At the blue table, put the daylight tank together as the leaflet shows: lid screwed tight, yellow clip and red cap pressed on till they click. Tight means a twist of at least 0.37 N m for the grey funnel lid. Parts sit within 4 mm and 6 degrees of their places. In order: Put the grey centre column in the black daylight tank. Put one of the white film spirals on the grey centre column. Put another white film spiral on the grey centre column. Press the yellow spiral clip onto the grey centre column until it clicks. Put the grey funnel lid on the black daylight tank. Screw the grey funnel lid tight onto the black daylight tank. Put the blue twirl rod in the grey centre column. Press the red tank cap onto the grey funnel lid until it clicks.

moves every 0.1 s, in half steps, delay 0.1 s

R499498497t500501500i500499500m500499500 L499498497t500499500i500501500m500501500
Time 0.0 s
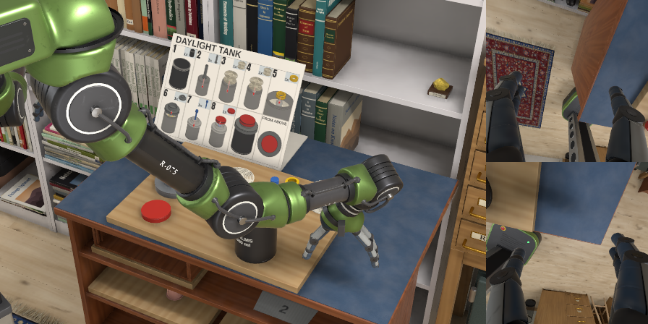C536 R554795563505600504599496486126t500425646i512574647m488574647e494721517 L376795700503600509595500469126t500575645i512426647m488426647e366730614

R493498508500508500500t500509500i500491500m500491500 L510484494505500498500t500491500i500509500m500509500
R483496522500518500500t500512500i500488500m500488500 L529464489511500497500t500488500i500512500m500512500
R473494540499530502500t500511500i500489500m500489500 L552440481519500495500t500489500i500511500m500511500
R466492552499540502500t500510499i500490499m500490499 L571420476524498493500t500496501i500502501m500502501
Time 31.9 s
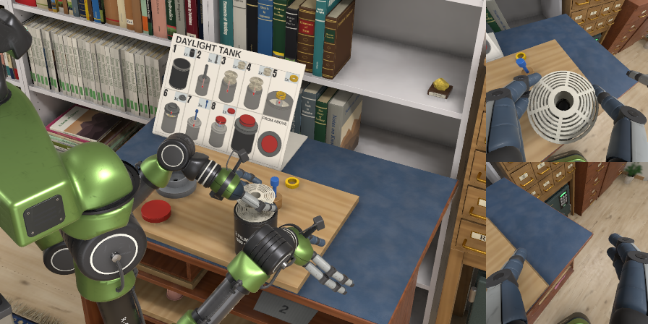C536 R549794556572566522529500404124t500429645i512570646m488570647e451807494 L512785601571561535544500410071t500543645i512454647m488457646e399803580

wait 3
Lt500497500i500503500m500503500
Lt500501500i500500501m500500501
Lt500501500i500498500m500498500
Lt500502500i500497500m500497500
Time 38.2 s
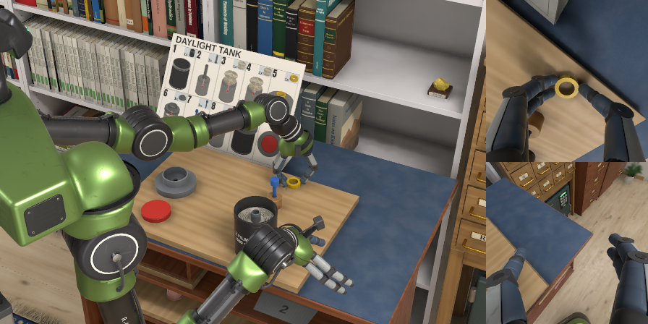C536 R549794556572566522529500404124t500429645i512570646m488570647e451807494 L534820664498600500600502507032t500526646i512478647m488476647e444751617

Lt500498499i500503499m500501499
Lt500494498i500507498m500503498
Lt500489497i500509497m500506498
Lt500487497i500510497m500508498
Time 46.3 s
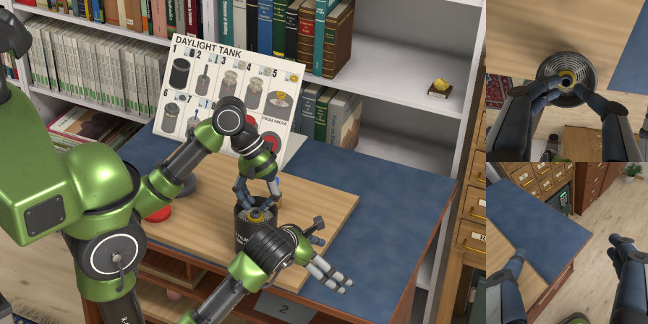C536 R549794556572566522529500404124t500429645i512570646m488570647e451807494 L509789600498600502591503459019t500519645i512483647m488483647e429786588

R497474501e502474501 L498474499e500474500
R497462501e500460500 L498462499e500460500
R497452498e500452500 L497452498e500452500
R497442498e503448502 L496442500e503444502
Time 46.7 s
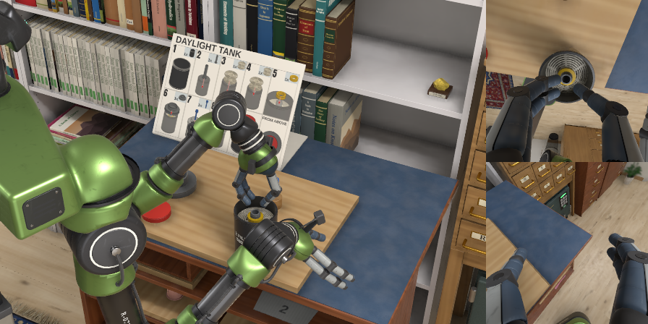C536 R549788556572566522529500404124t500429645i512570646m488570647e451802494 L509783600498600502591503459019t500519645i512483647m488483647e429781588

R498434499e507446504 L497434501e505442503
R497436501e509446505 L497434501e505442503
R497440501e507446504 L497440501e503444502
R497444501e503446502 L497444501e502446501
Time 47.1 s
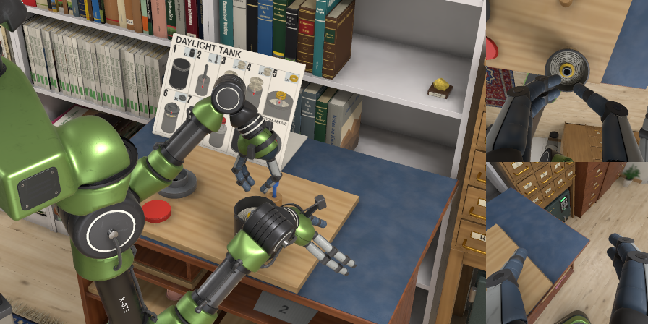C536 R549778556572566522529500404124t500429645i512570646m488570647e452793494 L509772600498600502591503459019t500519645i512483647m488483647e429771588

R497444501e502446501 L497446498e502446501
R498446499e500446500 L497448498e500446500
R498444499e502446501 L497446498e500446500
R497446498e500446500 L497448501e500446500
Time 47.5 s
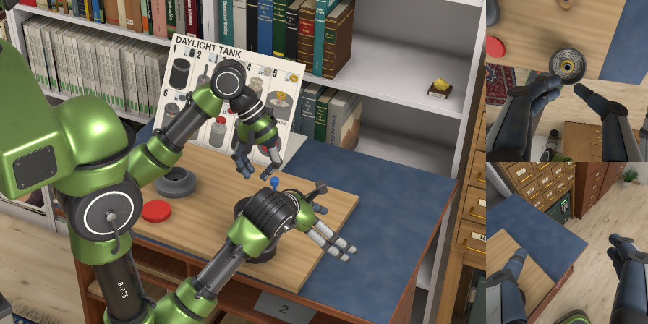C536 R549769556572566522529500404124t500429645i512570646m488570647e452784494 L509764600498600502591503459019t500519645i512483647m488483647e429762588

R496444500e502446501 L497444501e502444501
R496446500e500446500 L497446501e502446501
R497444501e502446501 L497444501e502446501
R497446501e502446501 L496446500e500446500
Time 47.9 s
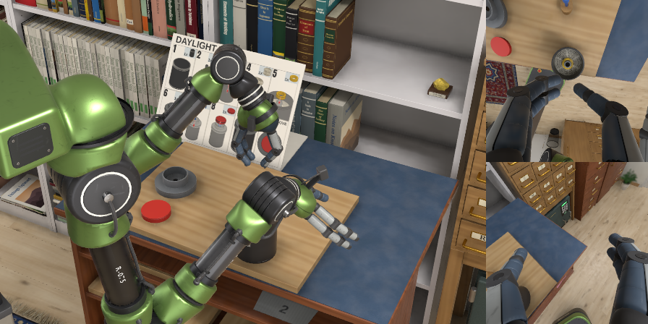C536 R549760556572566522529500404124t500429645i512570646m488570647e452775494 L509755600498600502591503459019t500519645i512483647m488483647e429753588

R497446501e502446501 L496446500e500446500
R497446501e502446501 L497444498e502446501
R498444499e502446501 L498444499e502444501
R498444499e502446501 L498444499e502444501
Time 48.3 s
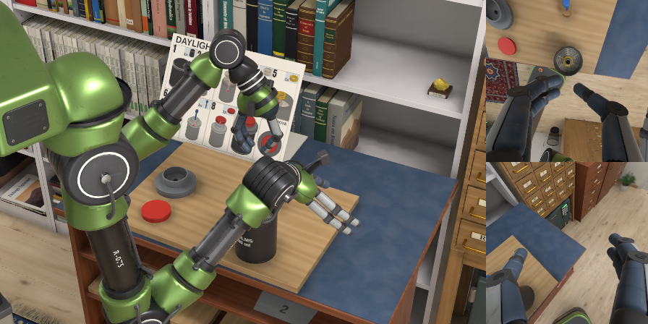C536 R549752556572566522529500404124t500429645i512570646m488570647e452768494 L509747600498600502591503459019t500519645i512483647m488483647e429746588

R497442498e502446501 L497444501e502444501
R496446500e500446500 L497446501e500446500
R496444500e502446501 L496446500e502446501
R497446501e502446501 L496446500e500446500
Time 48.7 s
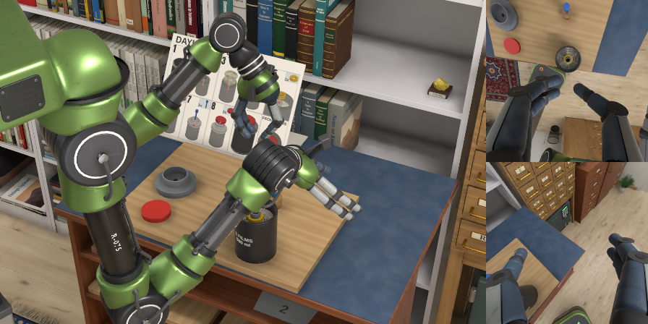C536 R549742556572566522529500404124t500429645i512570646m488570647e452757494 L509736600498600502591503459019t500519645i512483647m488483647e429735588

R497446501e502446501 L496446500e500446500
R497448501e500446500 L497448501e500446500
R496454500e497446498 L497454501e497448501
R497464498e495454497 L497464501e496458500
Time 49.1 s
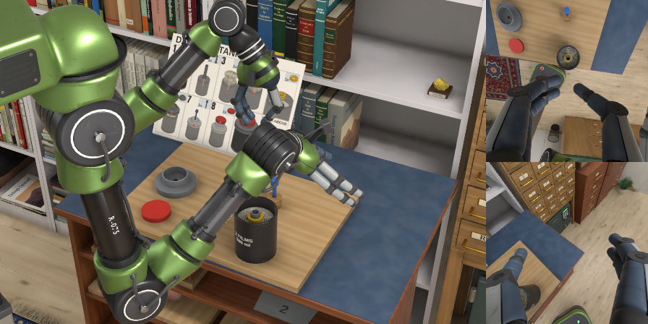C536 R549734556572566522529500404124t500429645i512570646m488570647e452750494 L509729600498600502591503459019t500519645i512483647m488483647e429728588

R497476498e497468498 L497476498e496472500
hold
hold
L497496501
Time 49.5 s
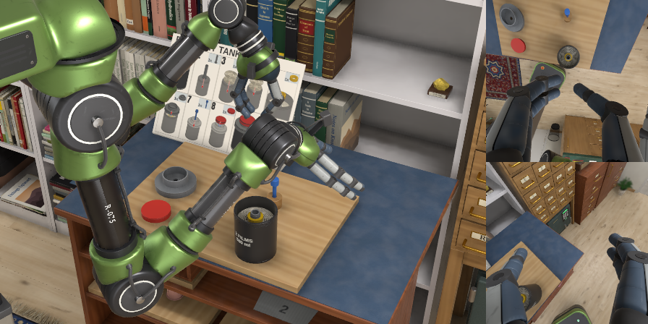C536 R549731556572566522529500404124t500429645i512570646m488570647e451744493 L509725600498600502591503459019t500519645i512483647m488483647e428723588

hold
R497496501
hold
L496498500t500502500i500498500m500498500
L487512511500498500500t500510500i500490500m500490500
L474534527500496500500t500518500i500482500m500482500
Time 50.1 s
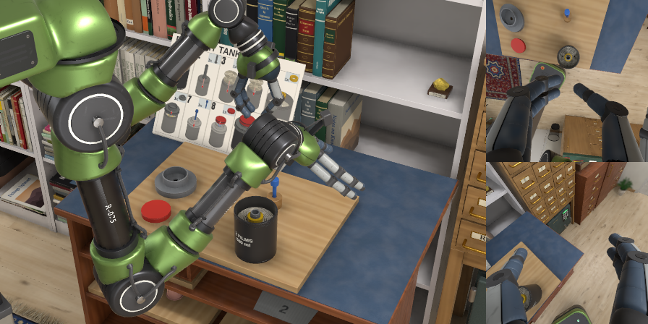C536 R549730556572566522529500404124t500429645i512570646m488570647e451744494 L509725600498600502591503459020t500519645i512483647m488482647e428723588

L458560547500494500500t500524500i500475500m500476500
L445578561500492500500t500523500i500476500m500476500
L439588569501492498500
L435590571499492497500
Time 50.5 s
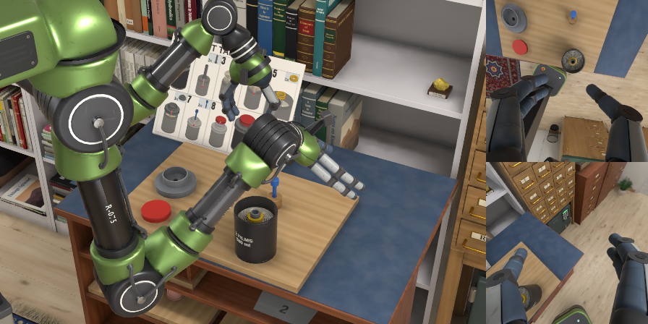C536 R549730556572566522529500404124t500429645i512570646m488570647e451744494 L502735608497600501593503462072t500545646i512456647m488456647e418729590

L435592571499492497500
L436592570500490500500
L436592570500490500500
L438592571500490500500
